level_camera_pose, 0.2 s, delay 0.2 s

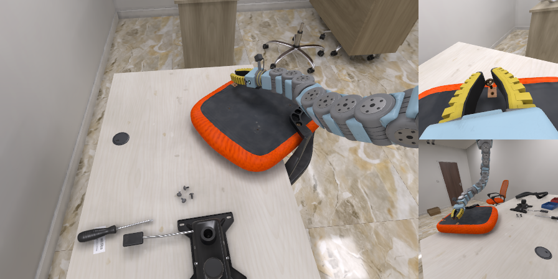R 102 727 952, -71 34 62, 65 -2 76, 16. Base. Camera 854, -1 78 63, 100 2 0
R526682488429534562565498576016 B500500500

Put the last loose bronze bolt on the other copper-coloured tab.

R525684488429534561565498576012
